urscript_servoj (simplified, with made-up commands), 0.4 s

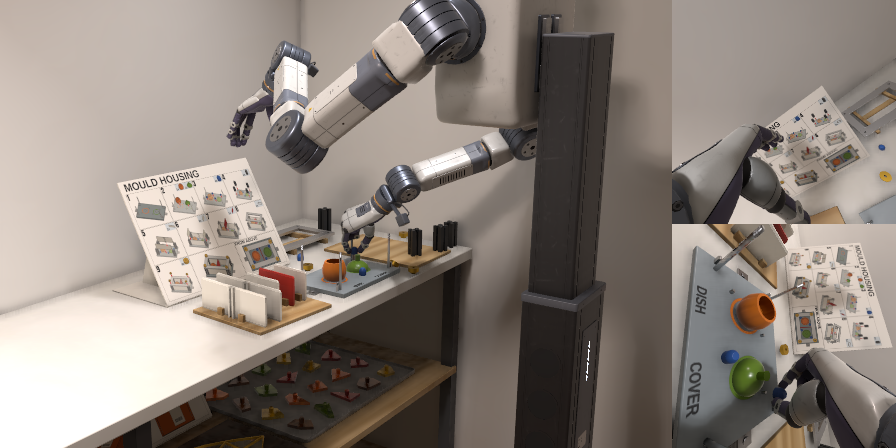R joints 17 36 -58 92 -3 -40 16, 504 -181 54, 32 -34 -88, 71 70 -1, 5, tips 15 33 124, 16 61 125, 7 46 62, -10 43 56, -22 41 51. L joints 48 11 -45 92 15 -92 45, 624 37 341, 0 0 -100, -100 0 0, 96, tips 15 12 123, 21 -106 124, 4 -106 125, -13 -107 122, -28 -104 102. Torso joints 915. Base. Camera -697 1599 666, 56 -79 -25, -82 -58 0
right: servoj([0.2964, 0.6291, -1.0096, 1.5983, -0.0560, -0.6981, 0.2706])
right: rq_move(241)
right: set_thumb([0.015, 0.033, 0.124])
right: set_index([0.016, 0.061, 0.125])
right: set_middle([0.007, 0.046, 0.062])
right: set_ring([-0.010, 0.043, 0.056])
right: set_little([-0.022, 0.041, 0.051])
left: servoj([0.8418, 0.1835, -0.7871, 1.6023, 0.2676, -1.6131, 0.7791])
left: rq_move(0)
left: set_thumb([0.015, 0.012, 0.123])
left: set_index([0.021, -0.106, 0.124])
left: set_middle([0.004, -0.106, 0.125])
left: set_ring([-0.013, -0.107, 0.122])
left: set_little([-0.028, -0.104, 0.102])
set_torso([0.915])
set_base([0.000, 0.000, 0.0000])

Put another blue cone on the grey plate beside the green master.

right: servoj([0.2871, 0.6118, -1.0055, 1.5590, -0.0787, -0.6674, 0.2798])
right: rq_move(255)
right: set_thumb([0.016, 0.037, 0.123])
right: set_index([0.016, 0.057, 0.124])
right: set_middle([0.007, 0.045, 0.064])
right: set_ring([-0.010, 0.043, 0.057])
